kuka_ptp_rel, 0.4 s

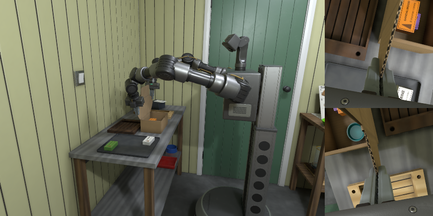R joints 113 6 -131 50 -62 51 -131, 681 -152 192, -1 23 -97, 100 4 0, 2. L joints 112 22 -127 69 -43 43 -114, 665 175 159, 3 -43 -90, -100 -6 0, 2. Torso joints 660. Base. Camera 148 1344 522, 28 -93 -25, -96 -29 0

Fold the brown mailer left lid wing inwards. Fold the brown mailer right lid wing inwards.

R: PTP_REL {A1 -0.05, A2 6.53, A3 11.12, A4 11.51, A5 -3.40, A6 -14.07, A7 16.51}
R: GRIP(0.5)
L: PTP_REL {A1 0.37, A2 5.53, A3 6.05, A4 12.35, A5 -1.79, A6 -14.32, A7 15.33}
L: GRIP(0.0)
